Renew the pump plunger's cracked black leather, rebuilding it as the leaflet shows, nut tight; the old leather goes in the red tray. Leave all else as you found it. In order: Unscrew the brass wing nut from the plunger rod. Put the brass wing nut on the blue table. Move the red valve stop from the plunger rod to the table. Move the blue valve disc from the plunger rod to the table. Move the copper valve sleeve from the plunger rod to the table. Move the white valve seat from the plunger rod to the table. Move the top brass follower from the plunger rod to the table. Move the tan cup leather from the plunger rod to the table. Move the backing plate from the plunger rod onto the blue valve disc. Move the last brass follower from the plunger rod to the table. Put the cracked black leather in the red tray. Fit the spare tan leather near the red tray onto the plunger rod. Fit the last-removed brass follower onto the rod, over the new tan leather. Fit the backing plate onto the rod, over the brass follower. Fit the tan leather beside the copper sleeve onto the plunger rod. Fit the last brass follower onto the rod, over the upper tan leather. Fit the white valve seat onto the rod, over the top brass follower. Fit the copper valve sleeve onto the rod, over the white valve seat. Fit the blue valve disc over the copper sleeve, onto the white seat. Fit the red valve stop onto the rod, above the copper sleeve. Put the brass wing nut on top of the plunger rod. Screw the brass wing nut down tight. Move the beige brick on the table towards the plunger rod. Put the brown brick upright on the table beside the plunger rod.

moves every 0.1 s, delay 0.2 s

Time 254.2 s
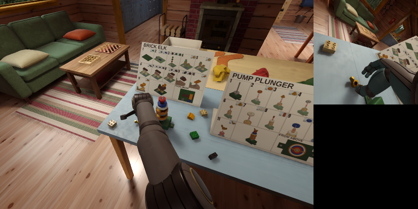C544 R479629361500600500471500596031t513517604i520561605m505561605e512566263 E522544

R502520500
R501513500
R501508500
hold
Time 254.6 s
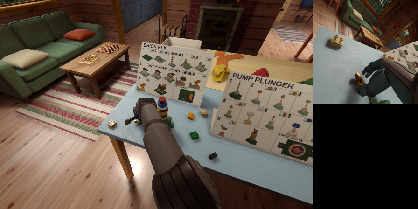C544 R479636361500600500461500592031t513517604i520561605m505561605e514565267 E522544

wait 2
Rt500502500i500497500m500498500
Rt500505500i500495500m500496500
hold
Ri500495500m500496500
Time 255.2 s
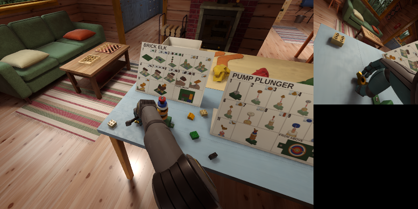C544 R479637361500600500461500592031t513517604i520561605m505561605e514566267 E522544

Rt500503500i500495500m500496500
Rt500503500i500495500m500496500
Rt500504500i500495500m500496500
Ri500495500m500496500
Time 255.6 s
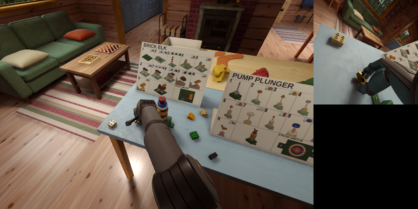C544 R479637361500600500461500592021t513522604i520555605m505556605e514566267 E522544

Rt499504500m500496500
Rt500499500i500500499m500496500
Rt500503499i500498499m500500499
Rt501507498i499496499m500499499
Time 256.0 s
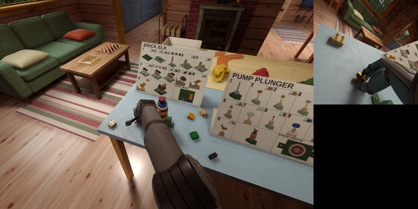C544 R479637361500600500461500592014t513524605i520550606m505552605e514566267 E522544

Rt501511497i499494499m500498499
Rt501508498i499496499
R501498500i499495499
R501489500500501500500
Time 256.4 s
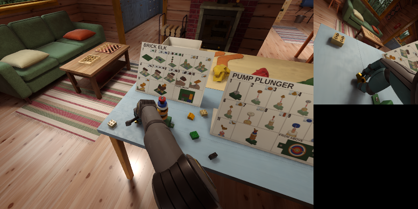C544 R479637361500600500461500592013t513525604i520549606m505552605e514566267 E522544

R502477500500503500500t501508498i499495498m500497498
R504458500500506500500m500496498
R508444500500509500500
R514434500500510500500e503492486
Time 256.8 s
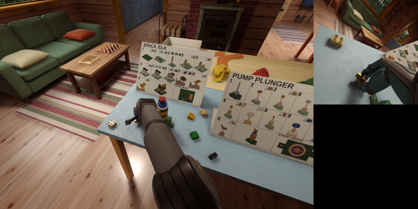C544 R479635361500600500462500593012t513525604i520549606m505552605e514565266 E522544

R520432500500511500500
R527432499500512500500t502510498
R531435499500512500500t502511497i499495498
R535436499500512500500
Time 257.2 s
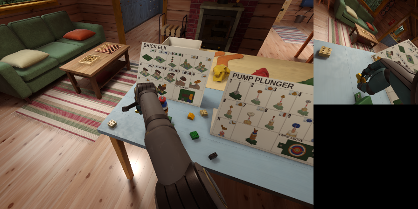C544 R483615362499600500472500596012t513525604i520549605m506551605e516562262 E522544

R537438499500512500500i499494498
R540439499500512500500
R541447499500512500500
R538475500500512499500
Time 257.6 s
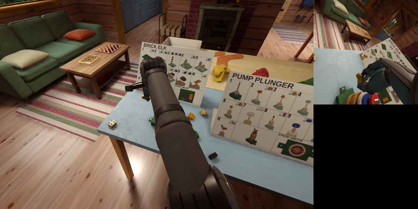C544 R493594361499600501485499599012t513526604i520549605m506551605e520559261 E522544

R530507500499510499500e501497493
R519525500499508500500e497498491
R510526500500505500500e496500492
R505517500
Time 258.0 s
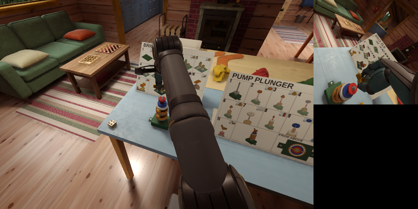C544 R505583361500600500499500600012t513526604i520549605m506552605e523558261 E522544

hold
hold
R501500500
hold
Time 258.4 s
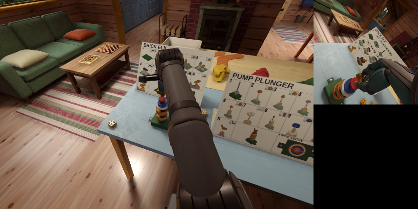C544 R508590361500600500503500600012t513526604i520549605m506552605e522557259 E522544

hold
R500502501500504500500
R500504501500508500500
R500504501
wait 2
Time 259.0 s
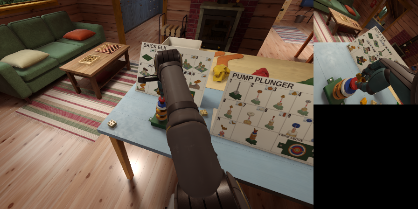C544 R508591361500600500507500600012t513526604i520549605m506552605e521558259 E522544

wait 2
R501500500
R501502500
R501504500
R501506500
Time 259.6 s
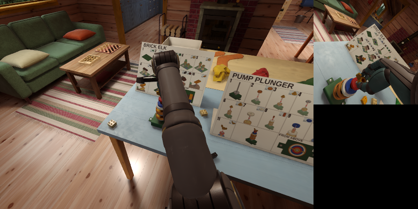C544 R507591361500600500510500599012t513526604i520549605m506552605e520559259 E522544

R501505500
R501504500
hold
hold
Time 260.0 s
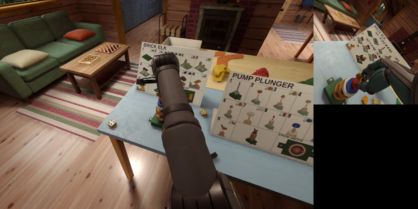C544 R507593361500600500510500599012t513526604i520549605m506552605e520559258 E522544

R501500500500508500500
R501500500500516500500
R501501500500522500500
R502501500500524500500t503509497m499495498
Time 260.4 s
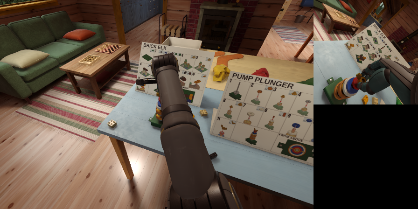C544 R507594362500600500517500599012t512526604i520549605m506552605e518560259 E522544

R502500500500525500500
R502500500500523500500t503507499i499496499m499496499
R502501500500517500500t501502500i500498500m500499500
Rt499500500i500501500m501501500
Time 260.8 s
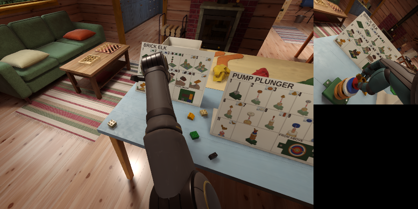C544 R507594362500600500543499590012t512526604i520549605m505552605e512565261 E522544

Rt499499500i500501500m501502500
Rt500498500i500502500
R501500500t500498500i500502500m500503500
Rt500494500i500508500m500506500
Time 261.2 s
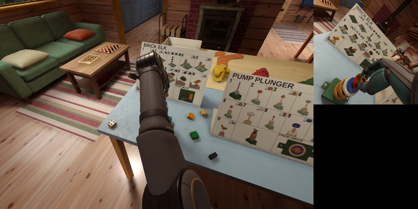C544 R508594361500600501550499586015t512524604i521550605m506554605e511566262 E522544

Rt500489500i499515499m500511500
Rt501488500i499516500m500512500
hold
Ri500505500
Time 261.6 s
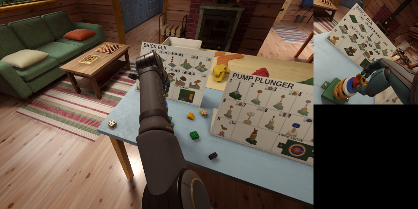C544 R508594361500600500550500586031t512517604i520560605m506562605e511566262 E522544

hold
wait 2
R502499501m499500500
R504498503
R505497506
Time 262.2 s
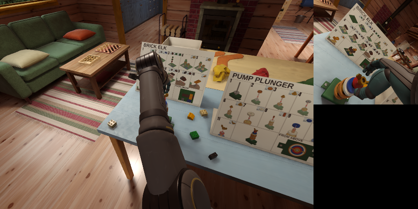C544 R508594361500600500550499587045t513510604i520568605m506568605e511566262 E522544

R500497509
R495498513
R493499518
R496500523
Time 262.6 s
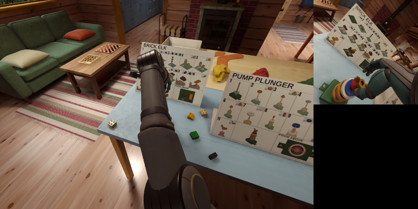C544 R508593363500600500550500587045t513510604i520568605m505568605e511566264 E522544

R505500523
R513500521500500501500
R520500514
R525500507t501504500
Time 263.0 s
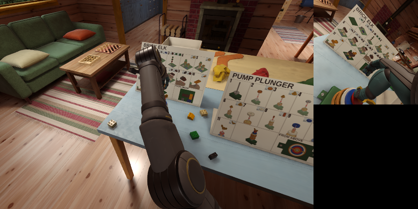C544 R507593370500600500550500587047t512508604i520568605m505568605e512570272 E522544

R525500497t501505500
R523500488t500506500e498489482
R516500481
R509499476t497504500
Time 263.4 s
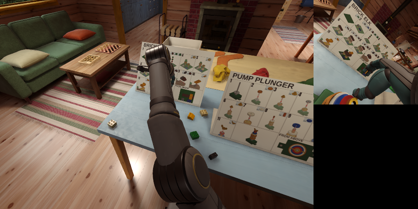C544 R514593372500600500550500586046t515509604i520568605m505568605e515570274 E522544

R500500475t495502500
R492500477t493500500
R484502483t492498500
R477501491t496496500
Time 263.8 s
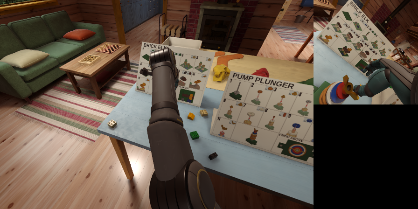C544 R516593365500600500551500586040t515515604i520568605m505568605e513566266 E522544

R476500501t498495500
R477500510t500495500
R484500518t502495500
R491500522t503496500
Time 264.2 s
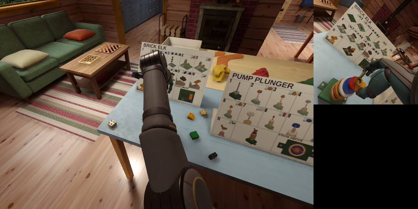C544 R508593363500600500550500586043t508513604i520568605m505568605e511567264 E522544

R501500524t505497500
R510500523
R518500518t506502500
R523500511
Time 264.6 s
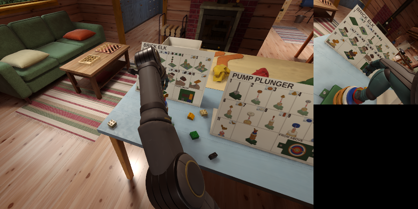C544 R506593369500600500550500587049t509506604i520568605m505568605e511570271 E522544

R526500502t504506500
R525500493t501507500
R520499485t499508500
R514499479
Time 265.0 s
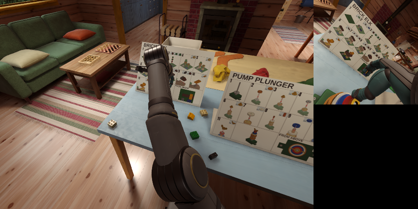C544 R513594372500600500550500587049t517506604i520568605m505568605e514570275 E522544

R505500475t495505500
R497500475t493502501e493492474
R487501479t492500501
R480501486t492497500
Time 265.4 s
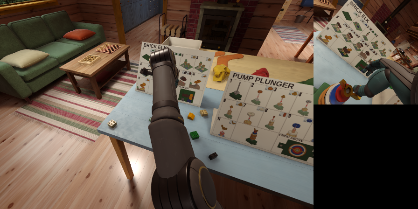C544 R516593366499600501550500586040t519515604i520568605m505568605e514566267 E522544

R476501496t496495500
R476500505t498495500
R480500514t501494500
R487500520t502495500
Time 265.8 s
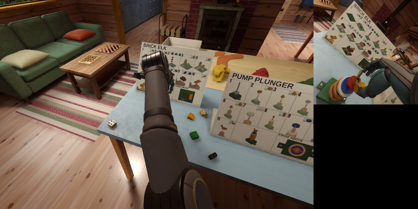C544 R509594362500600500550500587041t508514604i520568605m505568605e511566263 E522544

R496500524t504496500
R505500524t505498500
R514500521t506500500
R521500515t506502500
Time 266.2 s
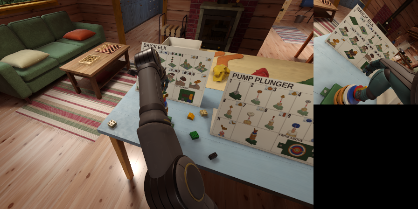C544 R506594368500600500550500587048t508507604i520568605m505568605e511570270 E522544

R525500507t505505500
R527500498t503506500
R523499489t500508500
R517499484t498508500
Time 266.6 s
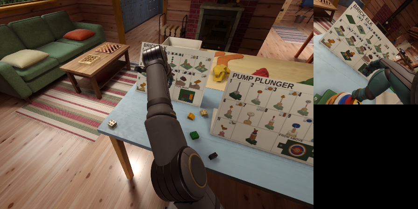C544 R512594373500600500550500587050t516505604i520568605m505568605e514571275 E522544

R510500484t496506500
R505500487t494504500
R501500493t493501500
R500501498t492500500
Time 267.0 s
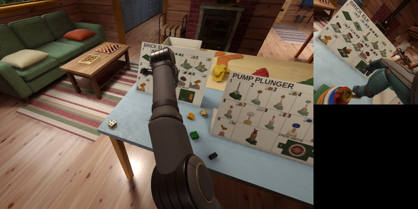C544 R517594368500600500550500586042t518513604i520568605m505568605e514567269 E522544

Rt494498500
Rt495497500
Rt497496500
Rt497496500
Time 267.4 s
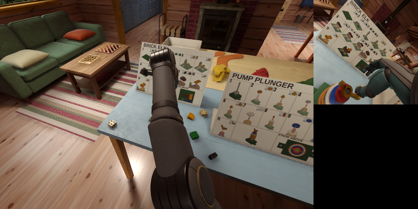C544 R516594368500600500550500586040t512515604i520568605m505568605e514566268 E522544

Rt498495500
Rt499495500
hold
Rt500496500
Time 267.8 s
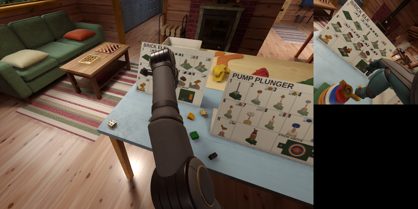C544 R516594368500600500550500586043t511512605i520568605m505568605e514566268 E522544

hold
hold
Rt501497500
hold
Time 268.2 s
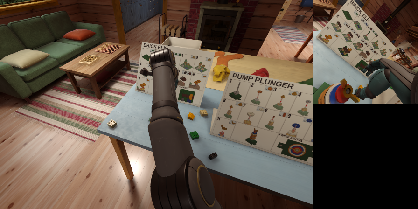C544 R516594367500600500550500586045t511511605i520568605m505568605e514566268 E522544

R501500498
R500500495
R499500491t502497500
R496500488
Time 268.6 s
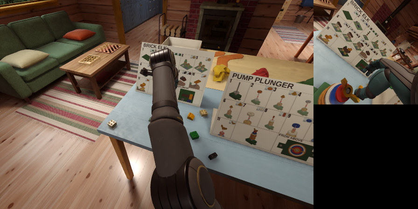C544 R516594367500600500550500586045t512510605i520568605m505568605e514566268 E522544

R492500486
R487500487500499500500t500498499
R482499492
R478500498
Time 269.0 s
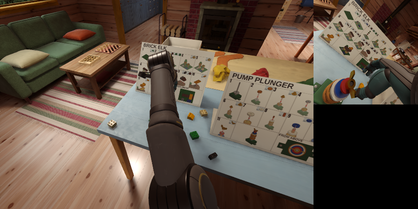C544 R515594363500600500550500587046t513510605i520568605m505568605e513565264 E522544

R479500506
R482499514t501499500
R489499520t501500501
R497500523500499500500t502501501
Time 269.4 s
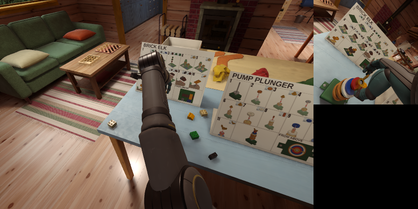C544 R508594363500600500550500587046t512509604i520568605m505568605e511566263 E522544

R505501523
R513500520
R520500515t503504500
R524500508t502505500e504499503
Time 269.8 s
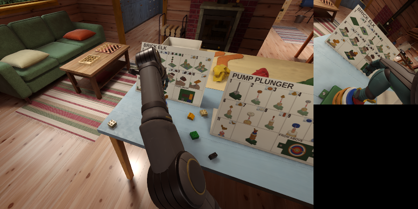C544 R506594370500600500549500587049t512507604i520568605m505568605e512570272 E522544

R525500500t501506500
R523500492t500507500
R518499484t498507500
R512499479500499500500
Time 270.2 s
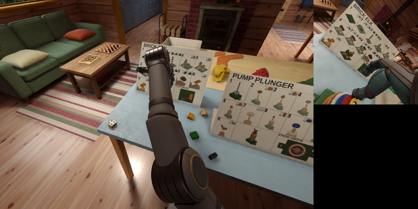C544 R513594372500600500549500587047t516508605i520568605m505568605e514570274 E522544

R504500476t495503500
R495501477t494500500
R487501481t494498500
R481501487t496496500
